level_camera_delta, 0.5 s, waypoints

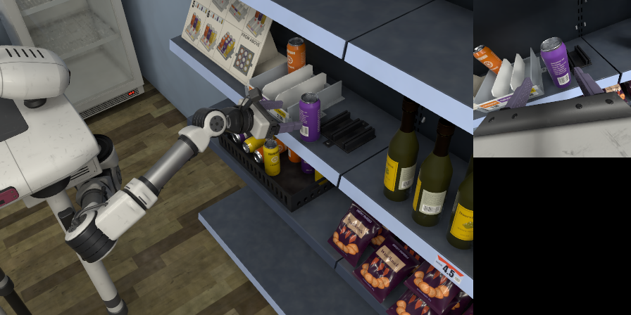R 44 800 1011, 82 35 45, 46 7 -89, 83. Base. Camera 1259, -7 68 73, 99 11 0

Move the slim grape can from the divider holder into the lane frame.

R501502516505531497500 B500500500
